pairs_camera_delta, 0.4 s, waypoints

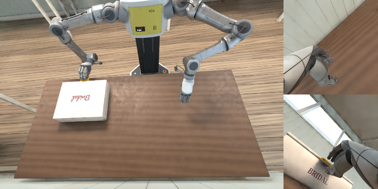R -452 -132 1121, -10 99 -8, -8 -9 -99, 27, tips 15 29 134, 25 72 136, 7 72 135, -11 73 131. L 278 8 965, 9 44 90, 16 -89 42, 52, tips 13 -16 134, 25 -85 135, 7 -85 136, -12 -86 131. Base. Camera 999, -9 -44 -89

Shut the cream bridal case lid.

R: position x=+0 y=-24 z=+9 rotation rx=-0.1 ry=+0.0 rz=+0.0 grip=+5 thumb thumb_x=-1 thumb_y=-4 thumb_z=+0 index index_x=+0 index_y=+4 index_z=+0 middle middle_x=+0 middle_y=+4 middle_z=+0 ring ring_x=-1 ring_y=+4 ring_z=+0 | L: position x=+1 y=-1 z=+0 rotation rx=-0.2 ry=-0.2 rz=-0.9 thumb thumb_x=+0 thumb_y=+0 thumb_z=+0 index index_x=+0 index_y=+0 index_z=+0 middle middle_x=+0 middle_y=+0 middle_z=+0 ring ring_x=+0 ring_y=+1 ring_z=+0 | base forward=+0 left=+0 turn_left=+0.0
